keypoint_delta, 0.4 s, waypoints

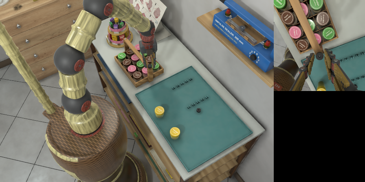R -25 1211 1035, 0 100 0, 99 0 17, 31. Base. Camera 2199, -7 82 57, 100 8 0

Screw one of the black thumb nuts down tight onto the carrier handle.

R500501501528500462474500535 B500500500
